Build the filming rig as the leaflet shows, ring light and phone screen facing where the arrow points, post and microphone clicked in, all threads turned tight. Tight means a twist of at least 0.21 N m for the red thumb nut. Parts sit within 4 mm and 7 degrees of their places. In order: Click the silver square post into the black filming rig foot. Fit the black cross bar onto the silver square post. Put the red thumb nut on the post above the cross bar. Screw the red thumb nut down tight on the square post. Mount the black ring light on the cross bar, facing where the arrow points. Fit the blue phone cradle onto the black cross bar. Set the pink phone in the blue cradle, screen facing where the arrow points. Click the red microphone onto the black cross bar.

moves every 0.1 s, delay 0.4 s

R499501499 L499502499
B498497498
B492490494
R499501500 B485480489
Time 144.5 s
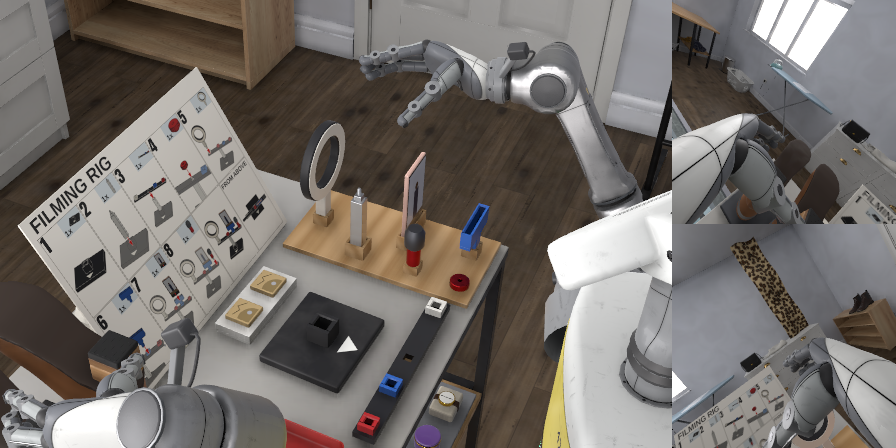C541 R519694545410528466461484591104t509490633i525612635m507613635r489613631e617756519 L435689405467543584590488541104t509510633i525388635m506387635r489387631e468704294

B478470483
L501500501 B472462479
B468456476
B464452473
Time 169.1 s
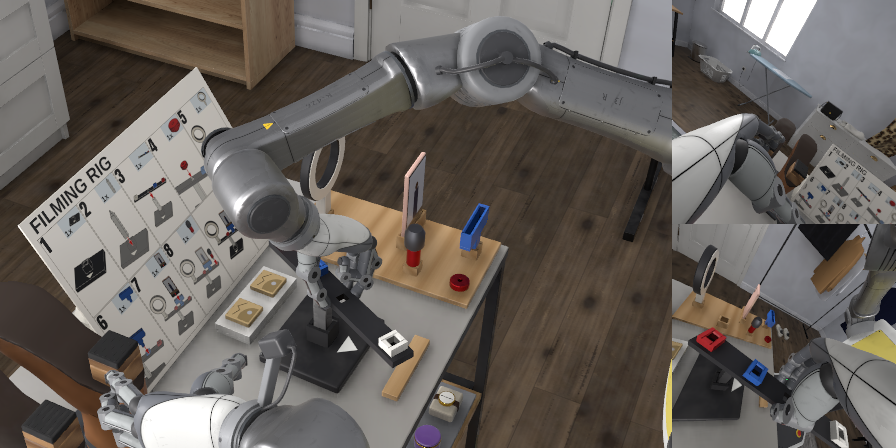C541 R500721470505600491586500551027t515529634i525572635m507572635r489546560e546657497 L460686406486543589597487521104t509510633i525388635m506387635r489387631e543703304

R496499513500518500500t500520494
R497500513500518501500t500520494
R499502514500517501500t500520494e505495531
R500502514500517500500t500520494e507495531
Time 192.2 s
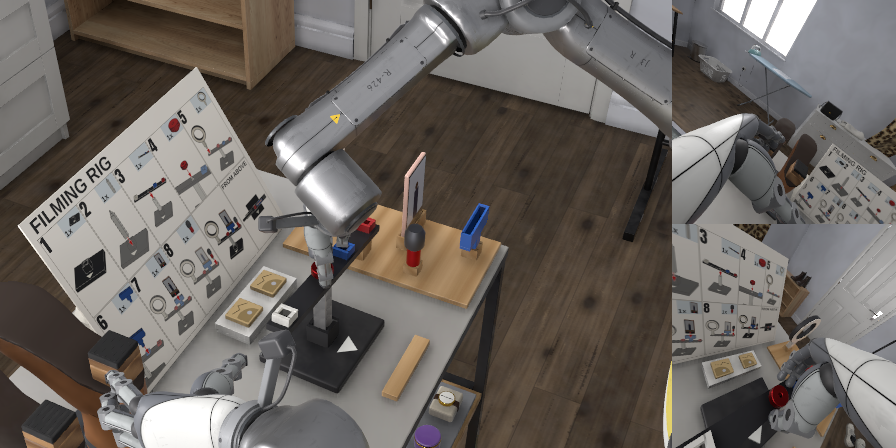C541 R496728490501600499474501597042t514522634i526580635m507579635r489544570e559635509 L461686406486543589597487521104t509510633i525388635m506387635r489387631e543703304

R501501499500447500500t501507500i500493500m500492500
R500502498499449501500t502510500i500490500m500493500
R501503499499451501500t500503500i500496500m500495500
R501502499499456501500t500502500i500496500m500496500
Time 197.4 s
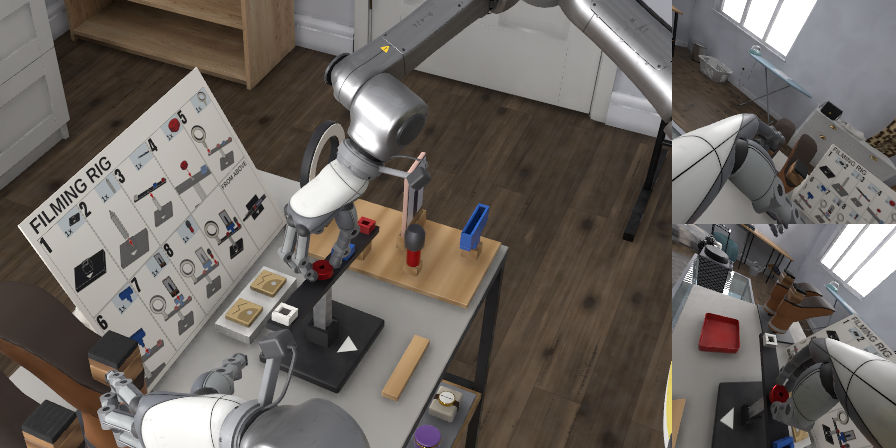C541 R496729490500600500408500460022t515531634i525570635m507569634r489544565e574649554 L460686406486543589597487521104t509510633i525388635m506387635r489387631e543703304

R499501498501550500500t500512497
R499500498501553500500t500512497r500501499e488484453
R499501499501553500500t500512497
R499501499502554500500t500512497
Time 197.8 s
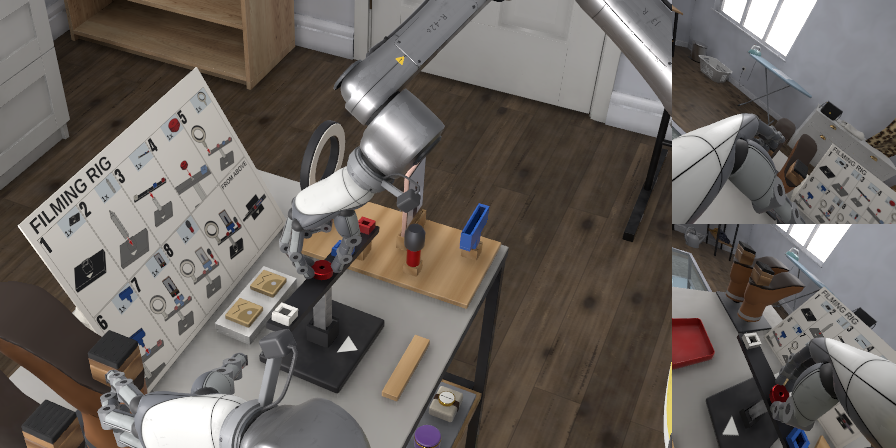C541 R496729490501600499401501512022t516532634i525570635m507569634r489545561e572634537 L461686406486543589597487522104t509510633i525388635m506387635r489387631e543703304

R499501499502554500500t500512496e483508465
R499501499501554500500t500513496
R500501499501553500500t500513496
R500501499501553499500t500512497
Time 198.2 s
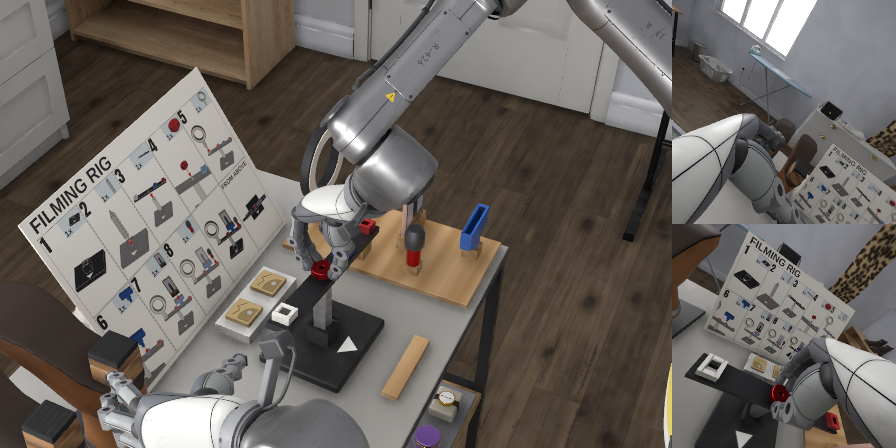C541 R496729490500600498439501579022t515532634i525570635m507569634r489546560e564631515 L461686405486543589597487521104t509510633i525388635m506387635r489387631e543703304

R500501499501553499500t500512497e482526494
R500501499501553500500t500512497
R500501499501553500500t500512497
R500501500500550500500t500507498i500497499m500497499
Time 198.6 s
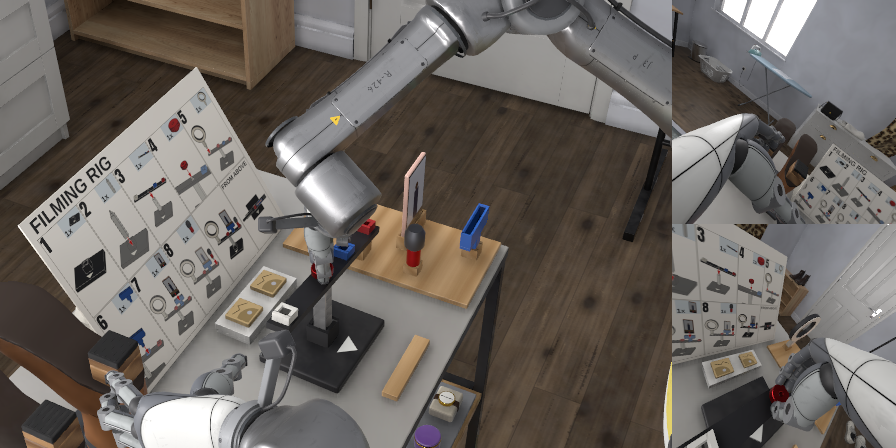C541 R496729490500600499515501599022t516532634i525570635m507569634r489546560e555639502 L460686406486543589597487522104t509510633i525388635m506387635r489387631e543703304

R501501500500540499500t500501500i500499500m500499500
R501501499500523499500t500499500i500501500m500501500
R500501499500501500500e502497508
R500501499500480500500t500500499i500502500m500501500
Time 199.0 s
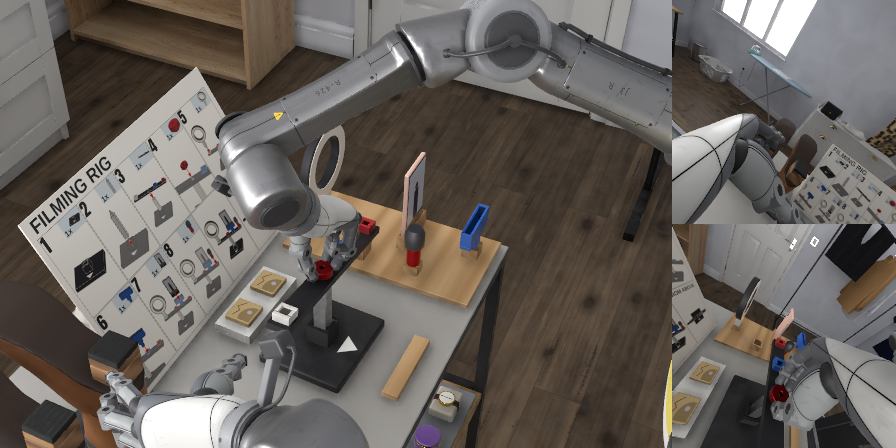C541 R496729490499600500580501560022t516532634i525570635m507570634r489546560e548652501 L460686406486543589597487522104t509510633i525388635m506387635r489387631e543703304

R501499498500462500500t500499500m500502500
R500498499500451500500t499496500i500504500m500504500
R500497499501448500500t499492500i500507500m500507500r500498504e521464509
R500497498501447501500t499494500r500499506
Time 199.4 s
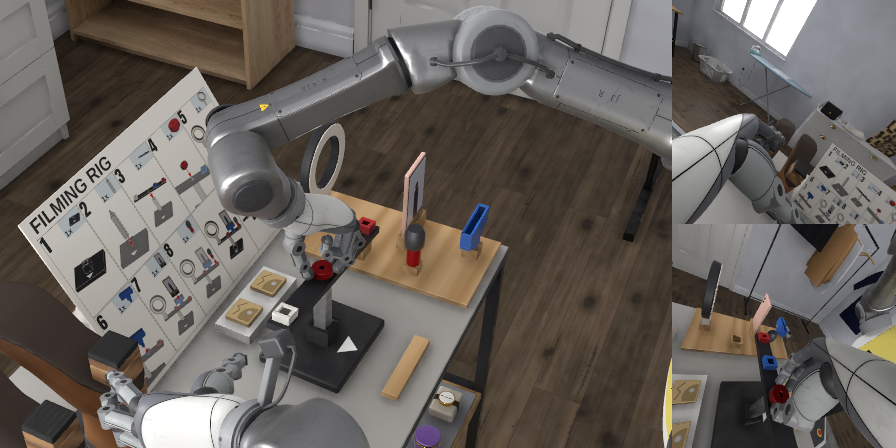C541 R496729490500600500583500555025t515530634i526572635m507571634r489546560e548653501 L460686406486543589597487521104t509510633i525388635m506387635r489387631e543703304

R500498498500447501500m500504500r500499506
R500499499500448500500m500502501r500499506
R500499499500448500500r500499505e525476537
R500500498500447501500
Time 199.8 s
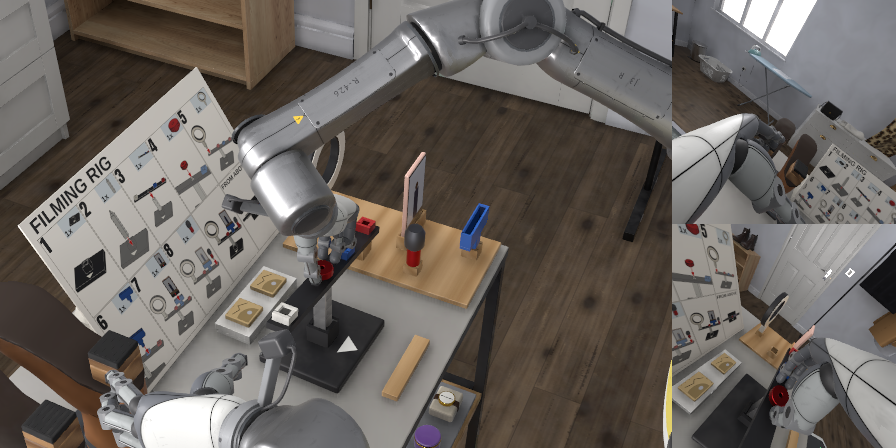C541 R496728490500600500521500598038t514523634i526578635m507577635r489545564e555640501 L460686406486543589597487521104t509510633i525388635m506387635r489387631e543703304

R501500498500448501500
R501500498500448500500t500502501i500499501m500497500r500500501e525497559
R501501499499448500500t501506501i500495501m500493500
R501502499499449500500t501509500i500492500m500495500e523516568
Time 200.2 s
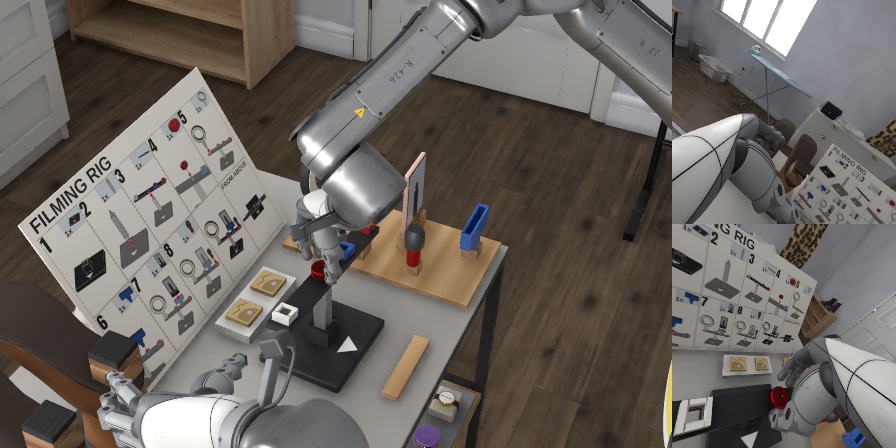C541 R495728490500600500444500583041t514522634i526579635m507579635r489544570e564630512 L460686406486543589597487521104t509510633i525388635m506387635r489387631e543703304

R501503500499452500500t501506500i500494500m500495500
R500503499499455500500t501505500i500494500m500495500
R499502500498462501500t500503499i500498499m500497499
R499501501498473501500t501509497i499496498m500496498r500500497
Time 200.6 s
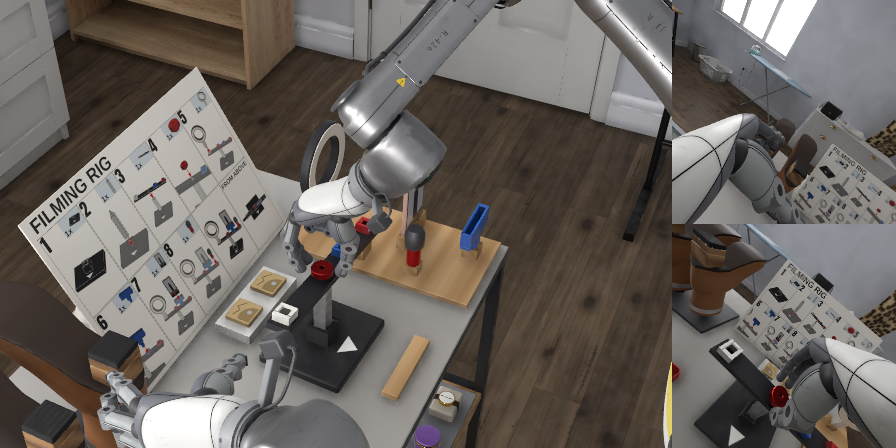C541 R496728490501600501402501518031t515527635i526575636m507574636r489544571e571632534 L460686406486543589597487521104t509510633i525388635m506387635r489387631e543703304

R499500501498494500500t501514496i499495498m500495497e510513521
R499501499498515500500t501514496m500495498r500500497
R500501498499531500500t501513496r500500497
R500500499500541500500t501513496r500500497
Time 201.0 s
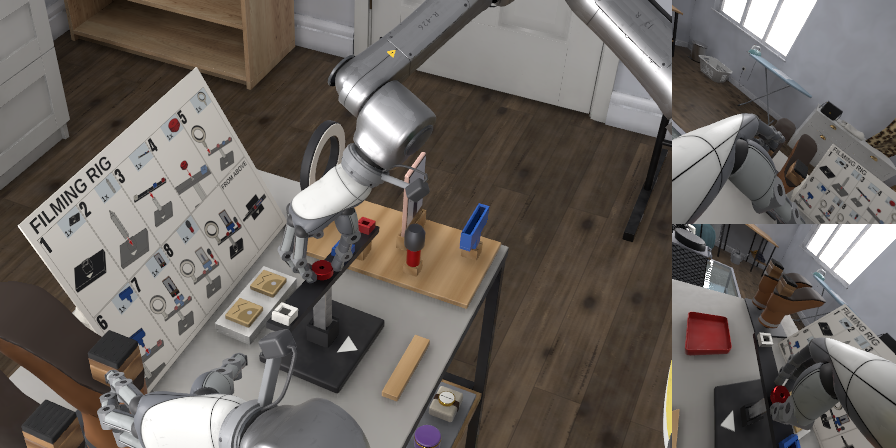C541 R496729490500600501408500462024t515530634i525569635m507571635r489544571e574647553 L460686406486543589597488522104t509510633i525388635m506387635r489387631e543703304

R499500499500547500500t501513497r500500497
R499500499500551500500t500512497i499495499m500494498r500501497
R499500499501553500500t500512497r500501497e488488455
R499500499501554500500t500512497r500501497
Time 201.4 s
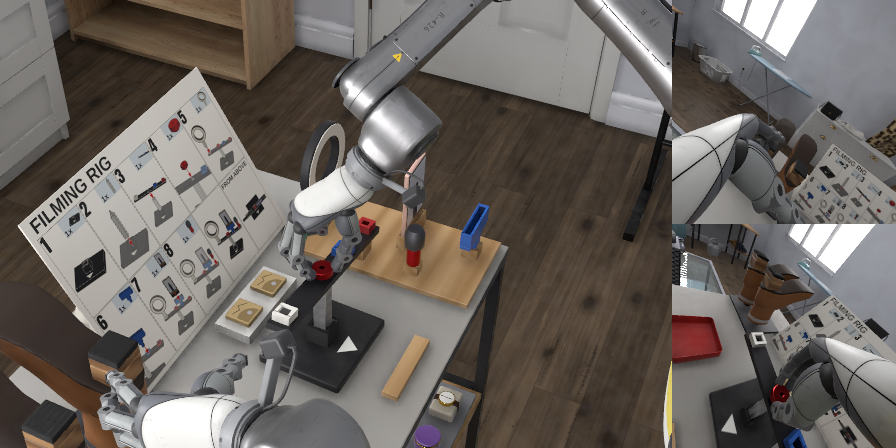C541 R496729490500600499400500500022t516532633i525569635m507570635r489544566e573634539 L461686405486543589597487522104t509510633i525388635m506387635r489387631e543703304

R499500499501554500500t500512497r500501497
R500500500501554500500t500513497e483510469
R500501499501554499500t501513497r500501499
R500500499501554499500t501513497m499495499
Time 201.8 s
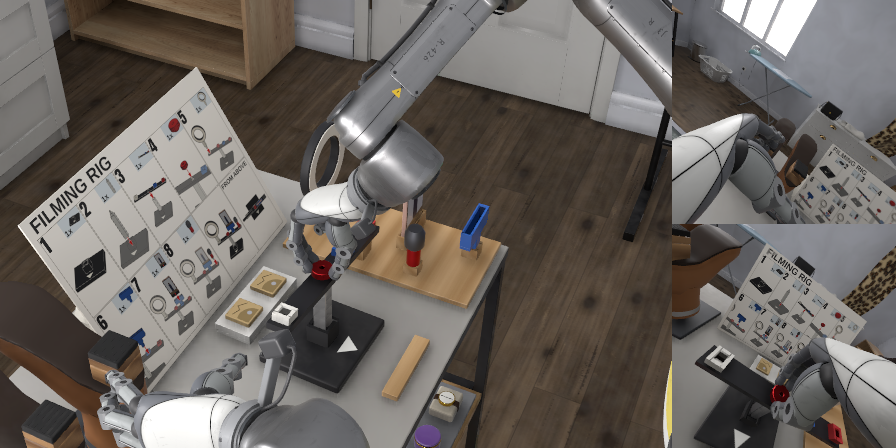C541 R496729490500600499428501570022t515532634i525569635m507570635r489545563e566629517 L460686406486543589597487521104t509510633i525388635m506387635r489387631e543703304

R500501499501553500500t500513497e479530500
R501501499501553500500t500512497
R501501499500553499500t500511497
R501501499500553500500t500510497i500496499m500496498
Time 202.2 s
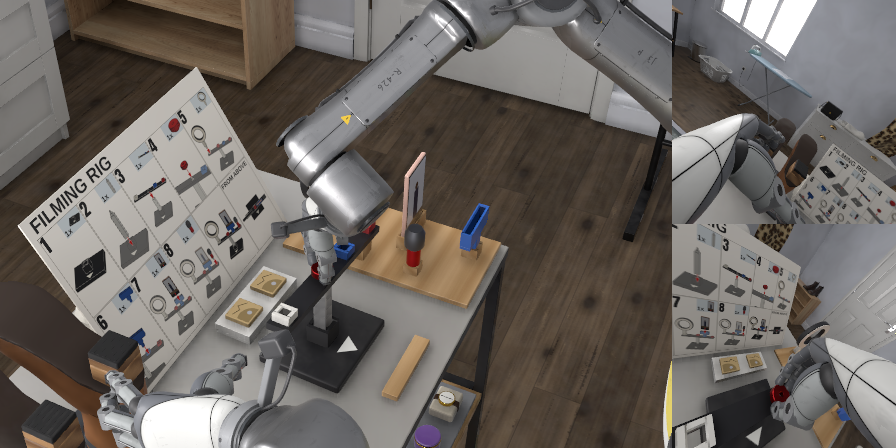C541 R496729490500600499501501600022t515532634i525569635m507570635r489546561e557637502 L460686406486543589597487522104t509510633i525388635m506387635r489387631e543703304

R501501499500546500500t500505499i500498500m500498500
R501501499500536499500t500501500i499500500m499500500
R501501498500516499500t500499500i499501500m500501500
R500501498500493500500
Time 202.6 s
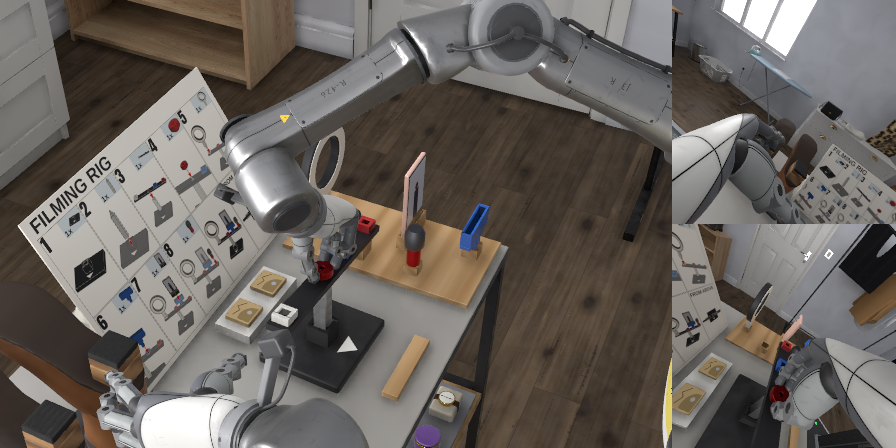C541 R496729490499600500573500569022t515531634i525569635m507570635r489546561e548651502 L460686406486543589597487522104t509510633i525388635m506387635r489387631e543703304

R500500498500472501500i500502500m500502500e509480502
R500499499500457500500t500499500i500502500m500502500
R500498499500449500500t499495500i500505500m500505500r500500501
R500497499500447500500t499491499i500508500m500507500r500498505
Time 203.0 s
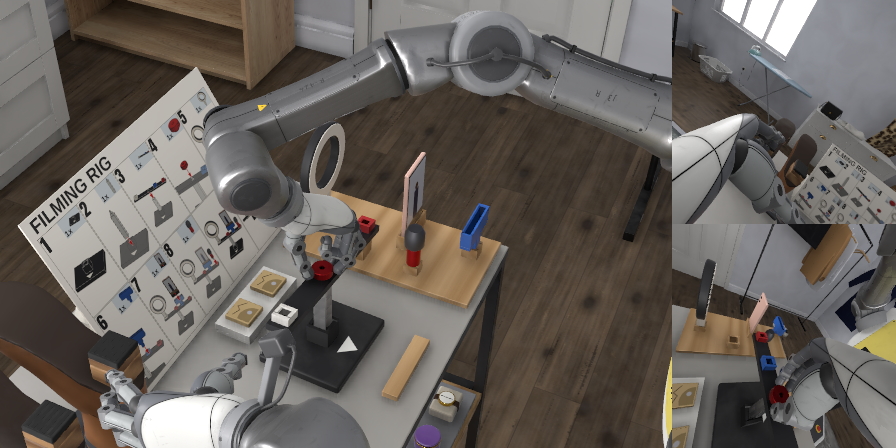C541 R496729490500600500588500548026t515529634i525570635m506571635r489546561e547656503 L460686406486543589597487521104t509510633i525388635m506387635r489387631e543703304

R500497499501447500500t499494500r500499506e524464519
R500498499501447501500i501504500r500499506
R500499498500446501500r500499506
R500500498500447500500e525478541
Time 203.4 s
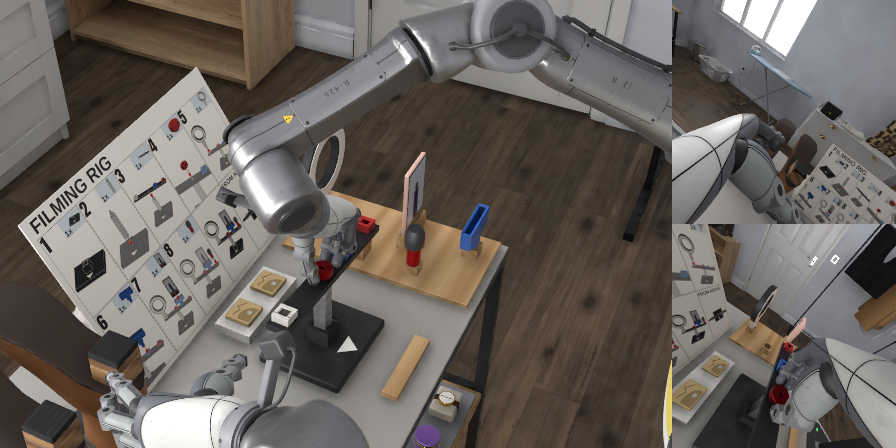C541 R496729490500600499544501590032t515526634i525574635m506575635r489546561e550647502 L460686405486543589597487521104t509510633i525388635m506387635r489387631e543703304

R500500498500447500500
R501499498500447500500t500502500r500500501
R501500499499447501500t501505500i500497500m501496500e527499561
R501502499499447501500t501506500i500493500m501493500
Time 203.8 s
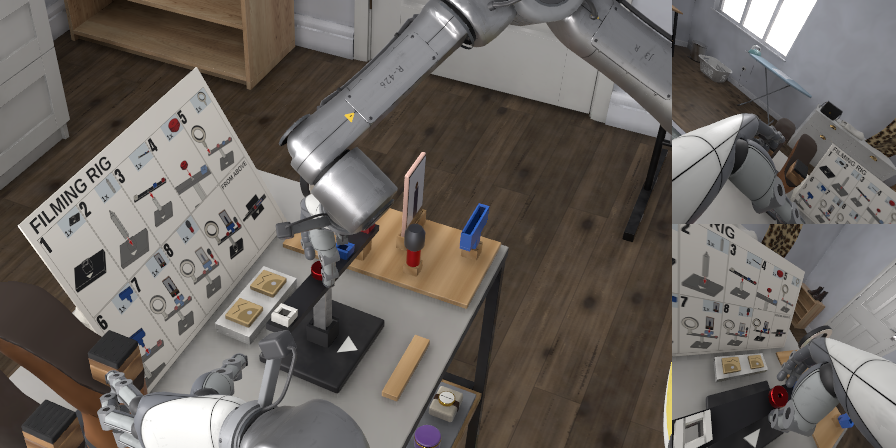C541 R496729490500600500457500590042t514522634i526579635m506579635r489544570e561633511 L461686406486543589597487521104t509510633i525388635m506387635r489387631e543703304

R501502499500449500500t501506500i500490500
R500502499499452500500t501505500i500495500m500495500
R500502499499456500500t501505500i500496500m500495500
R499501500499464501500t500503499i499499500m500498500
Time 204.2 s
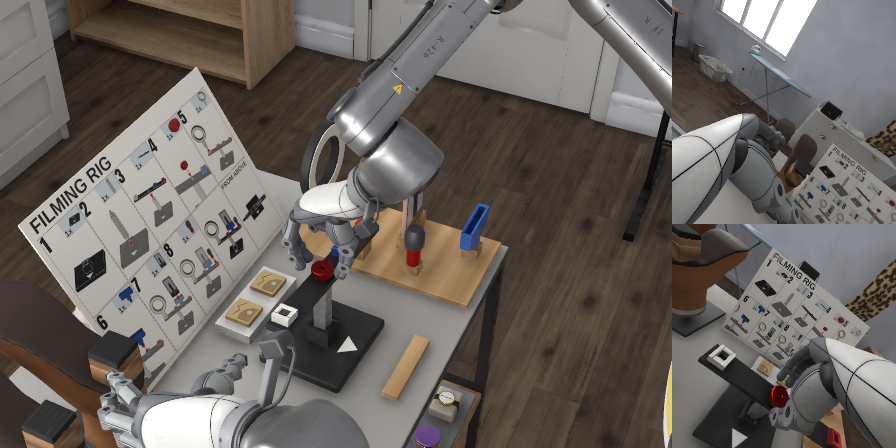C541 R496729490501600500405501531034t514526634i526576635m507576635r489544571e570632531 L461686406486543589597487521104t509510633i525388635m506387635r489387631e543703304

R499500500498474501500t500508498i499496499m499496498r500500498
R500500499498487501500t501513496i499494498m499495497r500500497
Rt501513496r500500497
Rt501514496i499494498m500494498r500500497
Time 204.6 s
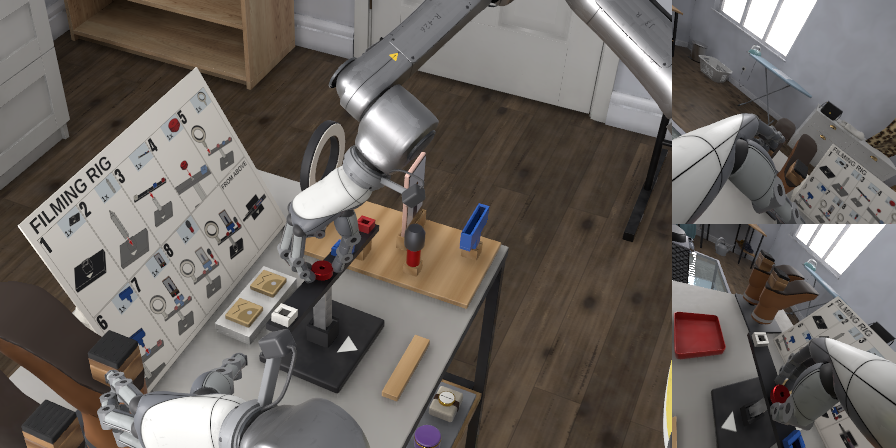C541 R496729490501600501405501468025t515530635i526570635m507571636r489544571e573646551 L460686406486543589597487522104t509510633i525388635m506387635r489387631e543703304

Rt501514497i499494499r500500497
R500500499500503500500t500513497r500500497e508498507
R500500499500512500500t500514497r500500497
R500500498500523500500t500513496r500501497
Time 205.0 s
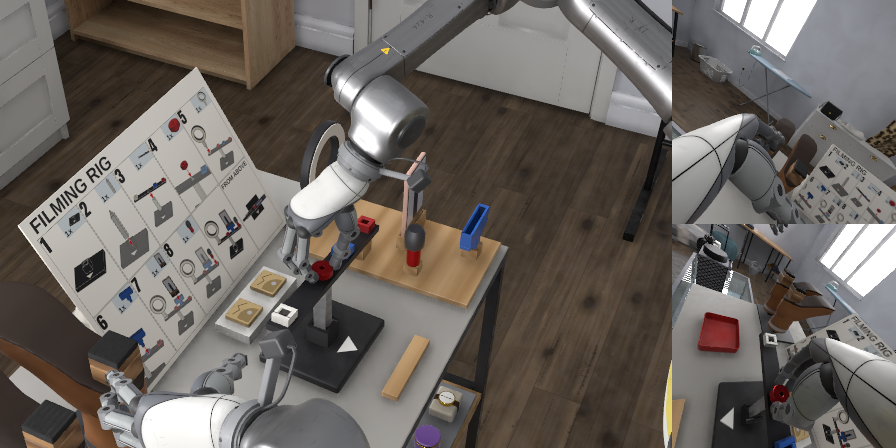C541 R496729490500600500410500457022t515531634i526569635m506570635r489544568e574651556 L461686406486543589597487521104t509510633i525388635m506387635r489387631e543703304

R500500498501534500500t500510497i499496499m500496499r500501497
R500500498501541500500t500510497r500501497
R500500498501547500500t500510498r500501498e495472456
R500500499501552500500t500510498
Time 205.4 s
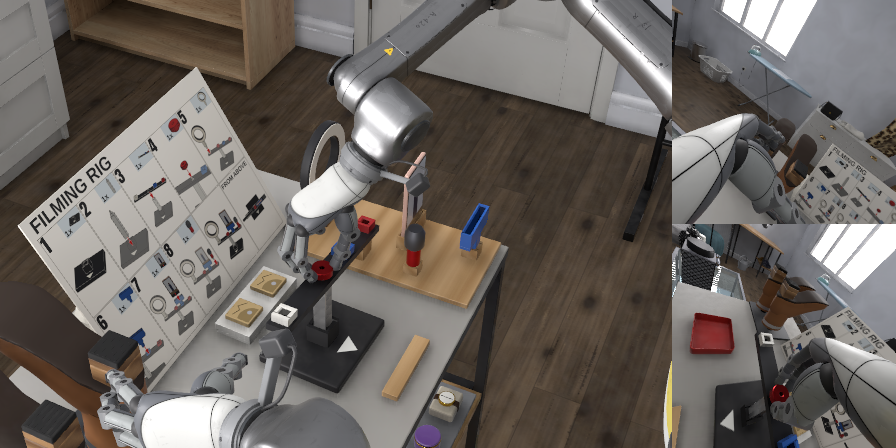C541 R496729490500600499405500469022t515531634i526569635m506570635r489544564e574647553 L461686406486543589597488521104t509510633i525388635m506387635r489387631e543703304

R500500498502553500500t499511497r500502499
R500500498502553500500t499510498e485498459
R500500499501553500500t499509498
R500500499501553499500t499509498i499497499m500496499
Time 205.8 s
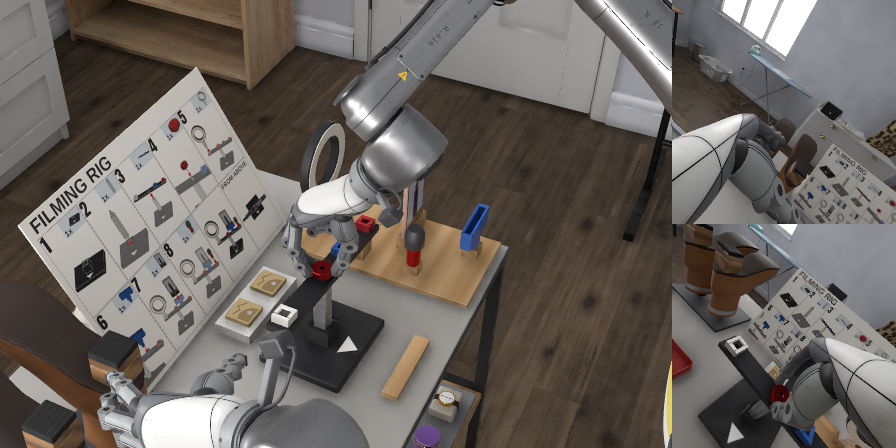C541 R496729490500600498406501533022t515531634i526569635m507570635r489545561e571633534 L460686406486543589597487522104t509510633i525388635m506387635r489387631e543703304

R500501499501553499500t499508498m500497499e482517477
R500501499501553499500t499507498
R500501499501553499500t499507498i500498499r500499501
R500501499500552499500t498507498
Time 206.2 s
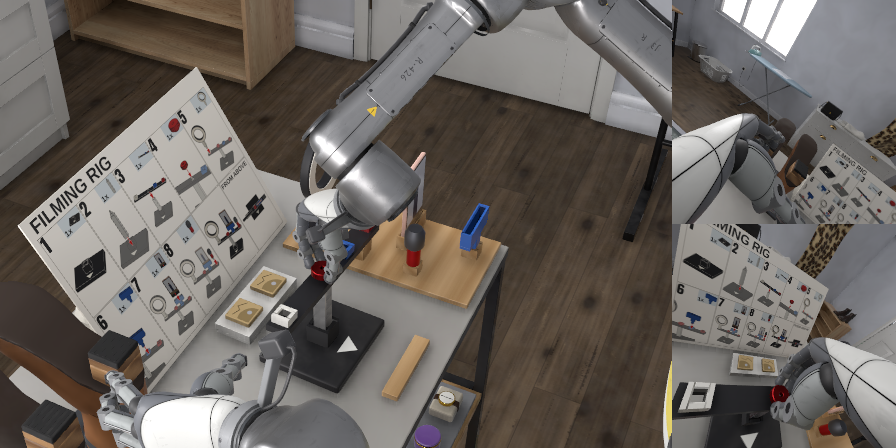C541 R496729490500600499468501595023t515531634i526569635m507570635r489547560e560634509 L460686406486543589597487522104t509510633i525388635m506387635r489387631e543703304

R501501498500552500500t498508498i500497499
R501501499500552500500t499507498e486527513
R500501499500543499500t499503500i500499500m500499500
R500501498500531499500t500499500i500501500m500501500
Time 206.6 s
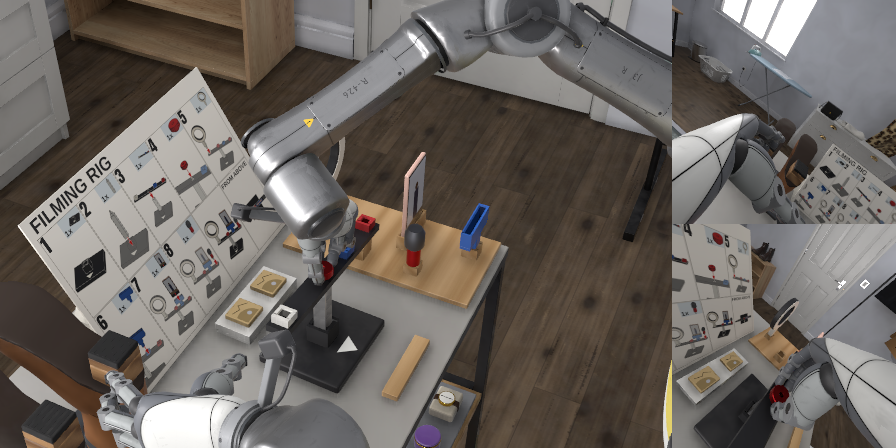C541 R496729490499600499545501589023t515531634i526569635m507570635r489546561e552645501 L460686406486543589597487522104t509510633i525388635m506387635r489387631e543703304

R500500498500510500500
R500501499499487500500i499501500m500501500
R501500498500467500500t500499500i500501500m500501500e510478502
R500498498500454500500t500497500i500503500m500503500
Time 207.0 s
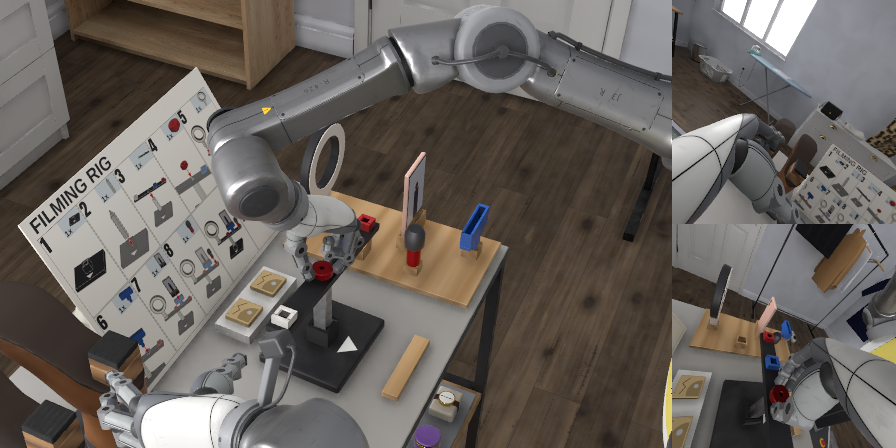C541 R496729490500600500590500544024t515530635i526570635m507571635r489546561e547656503 L460686406486543589597487522104t509510633i525388635m506387635r489387631e543703304

R500497498500449500500t499493500i500507500m500506500r500499502
R500497499501447500500t499493500i500507500m500507500r500499505e522464514
R500498499501447500500i500505500r500499506
R501499498500448500500t500498500i500503500r500499506
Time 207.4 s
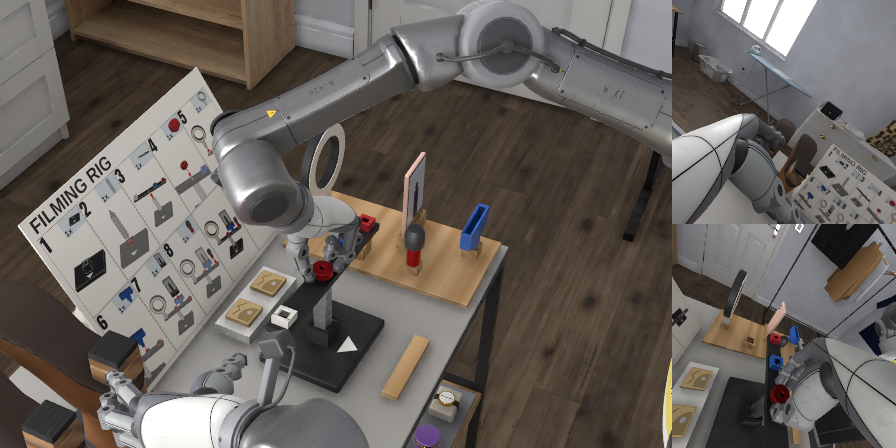C541 R496729490500600499564501577028t515528634i526571635m507573635r489546561e550649501 L460686405486543589597487521104t509510633i525388635m506387635r489387631e543703304

R501500498500447500500r500499505e526474536
R500499499500447501500r500499504
R500499499500447501500
R501500498500448500500t500503500i500499500m500498500e525492555
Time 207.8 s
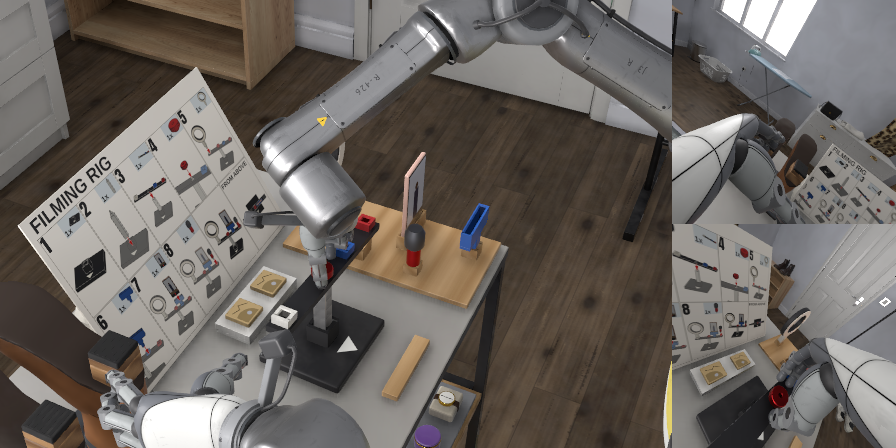C541 R496729490500600500489500599041t514522634i526579635m507579635r489545567e558636505 L460686406486543589597487521104t509510633i525388635m506387635r489387631e543703304

R501501498500448500500t501506500i500496500m500495500
R501501499499448500500t501506500i500492500m500492500
R501502499499450500500t501505500i500490500m500495500e522523568
R500503500499452500500t501505500i500496500m500495500
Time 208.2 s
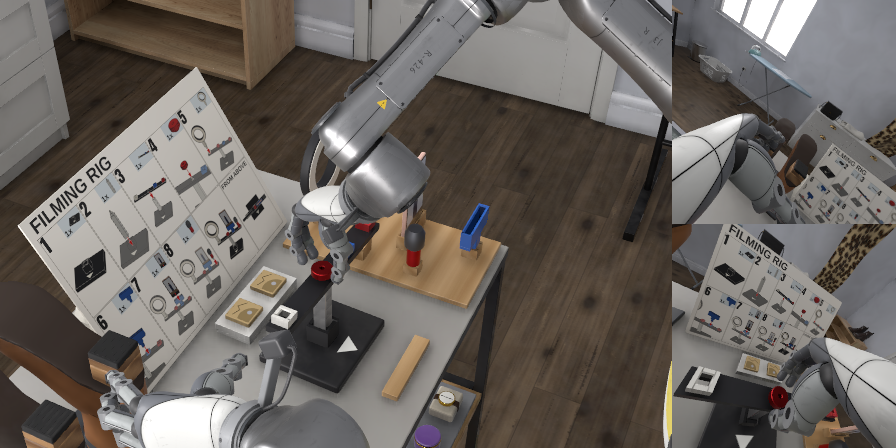C541 R496729490501600500421500561041t514522634i526579635m507579635r489544571e567630521 L461686406486543589597487521104t509510633i525388635m506387635r489387631e543703304

R500502500499459500500t501504500i500497500m500496500
R499501500498467501500t500502499m500498499
R499501500498485501500t500507498i499496499m500497498r500500498
R500501500499507500500t501512496i499494498m500495497r500500497e509495506
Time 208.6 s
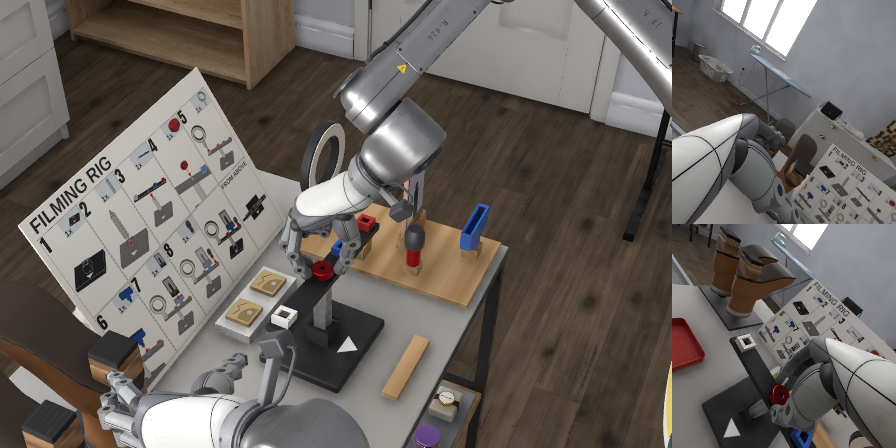C541 R496729489501600501401502489026t515529634i526570635m507572635r489544571e573638543 L461686406486543589597488521104t509510633i525388635m506387635r489387631e543703304

R501500497499524500500t501511497r500500497
R501500497500536500500t500509498i499495499m500498500r500500497
R500500498500544500500t500510498i499494499m500497500r500500497
R500500498500549500500t500512497m500496499r500500497e493474454
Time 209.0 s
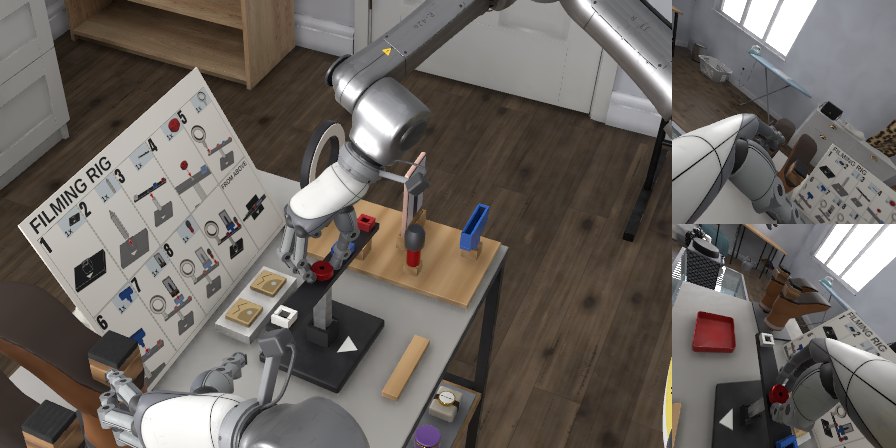C541 R496730490501600500405501467022t515531634i526570635m507569634r489544569e574645551 L460686406486543589597488522104t509510633i525388635m506387635r489387631e543703304

R500500497501552500500t500512497i499493498r500500497
R500500497502553500500t501513497i499492498m500495499r500501497
R499500498502553500500t501512497r500501497
R499500498501553500500t500512497r500501497e484508467
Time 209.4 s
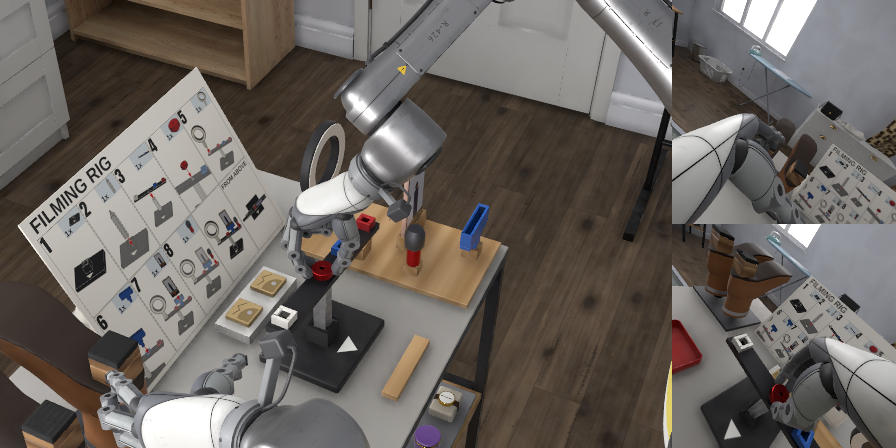C541 R496730490501600498404501529022t515531634i526570635m507568634r489544566e570631531 L461686406486543589597487521104t509510633i525388635m506387635r489387631e543703304

R500500498501553500500t500511497i499494498m500497498r500501498
R500500498501553499500t500510498i499495499m500497499
R499501498500553499500t500509498m500498499r499502499
R499501498500553500500t500509498e482526495
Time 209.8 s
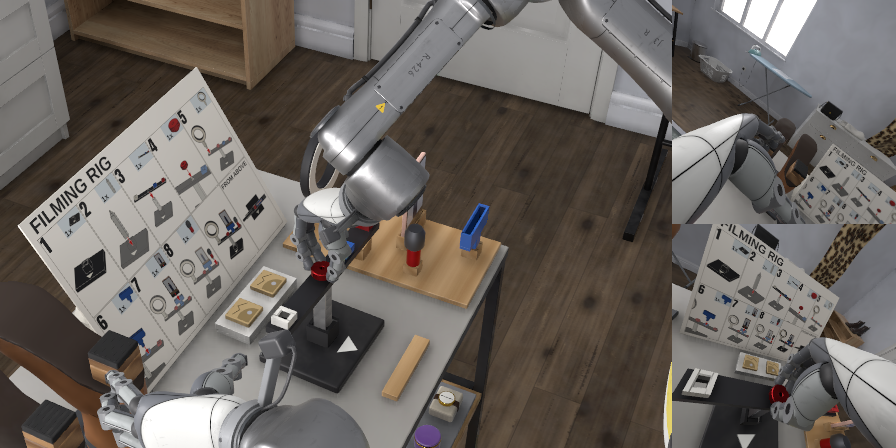C541 R496730490500600499454501589021t515531634i526569635m507567635r489545562e562631510 L460686406486543589597487521104t509510633i525388635m506387635r489387631e543703304

R499501498500553500500t500508498i499495499
R499501498500553499500t500507498m500498499
R499501499500549499500t500504499i499497499m500498499
R500501499500540500500t500501500i500499500m500499500e493519518
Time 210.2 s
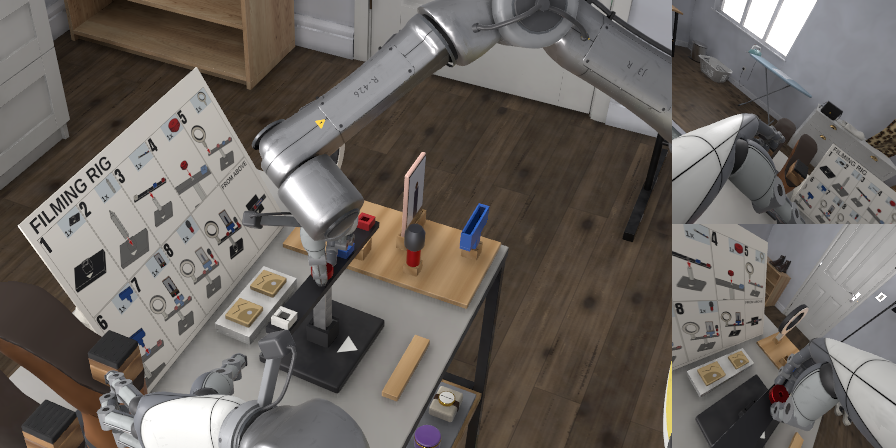C541 R496729490499600500533500595022t515531634i526569636m507568635r489547560e553642500 L460686406486543589597487522104t509510633i525388635m506387635r489387631e543703304

R500501499499525500500t500499500i500501500m499500500
R500501499499503499500m500501500
R500500499499482500500t500499500i500501500
R500499498500463500500i500502500m501502500e512475502
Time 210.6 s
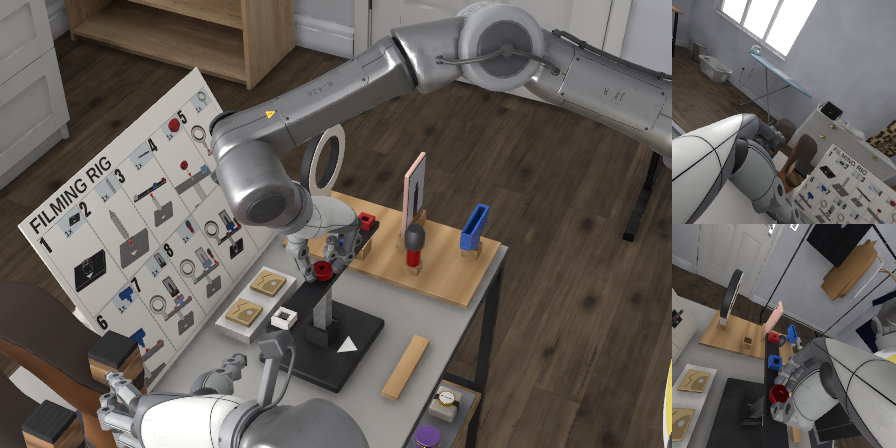C541 R496729490499600501587500550023t515530634i526570636m507569635r488547560e547654501 L460686406486543589597487522104t509510633i525388635m506387635r489387631e543703304

R500498498500452500500t499497500i500504500m500504500
R500498498500448500500t499494500i500508500m500508500r500498504
R500498499500447500500t499493500m500509500r500499505e522464515
R500498499501448500500t499496500m500506500r500499506
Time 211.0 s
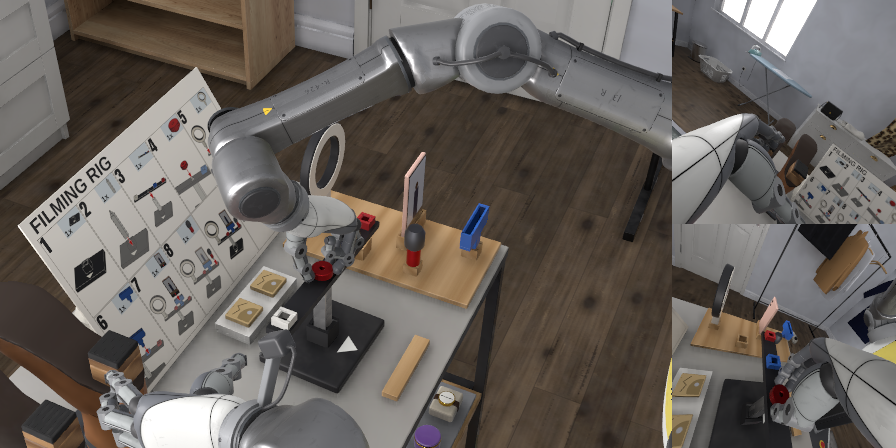C541 R496730490500600500574500568026t515529634i526571636m507571635r488547560e549651500 L460686406486543589597487521104t509510633i525388635m506387635r489387631e543703304

R501499498501448501500m500502500r501499506
R501500498500447501500r501499505
R500500498500447500500i499500499r501498504e526481545
R500500498500448500500
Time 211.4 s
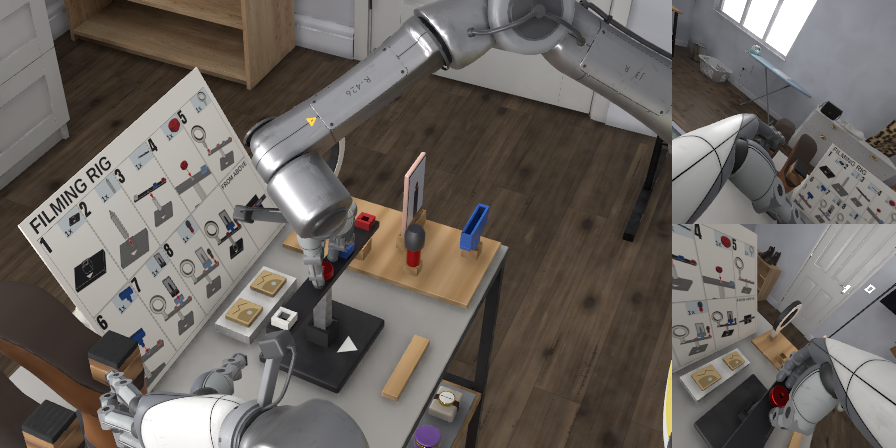C541 R496729490500600500503500600041t514522634i526579636m507580635r488546565e557637502 L460686406486543589597487521104t509510633i525388635m506387635r489387631e543703304

R501500498499448500500t501504500i500495500m500498500
R501501499499448500500t501506500i500492500m500495500e524504565
R501503500499449500500i500493500m500491500
R501503499499452500500t501505500i500495500m500495500
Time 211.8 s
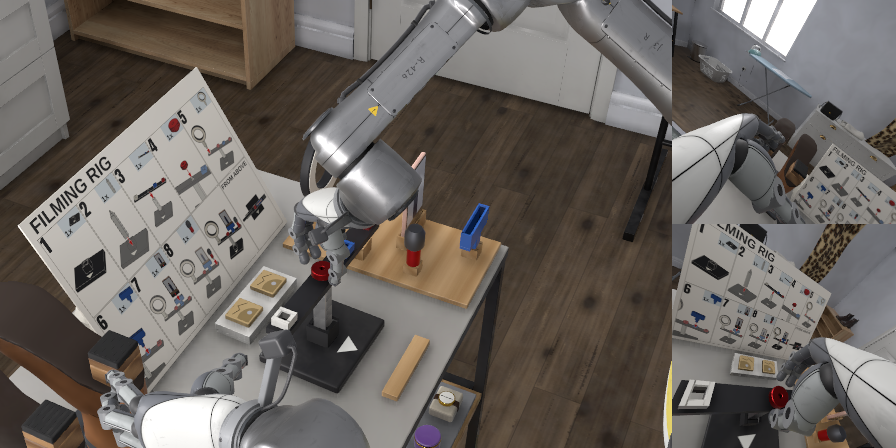C541 R495729490500600501430500571041t514522634i525579635m507580635r490543571e565630516 L460686406486543589597487521104t509510633i525388635m506387635r489387631e543703304

R500503499499455500500t501504500i500497500m500495500
R500502500499462500500t501504500m500496500
R500501500498470501500t500503499i500498499m500498499
R499501500498482500500t501509498i499496499m500497499r500501498e510530535
